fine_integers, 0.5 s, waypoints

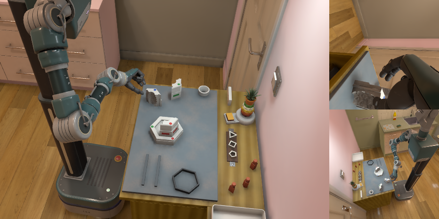R 305 61 101, 67 11 -73, -16 99 0, 42, tips 15 18 124, 23 75 125, 6 75 125, -10 40 66, -21 39 60. Base. Camera 570 -993 1178, -10 66 -75, 98 17 2
30538,6130,10123,-1895,23844,797,4168,1490,1831,12444,2342,7480,12521,617,7518,12550,-971,3986,6588,-2150,3905,5954,0,0,0

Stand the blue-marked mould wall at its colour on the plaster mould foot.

34615,6933,6241,-2121,23768,843,4158,1498,1836,12446,2340,7442,12520,613,7522,12546,-974,3977,6588,-2114,3911,5938,-2,13,0
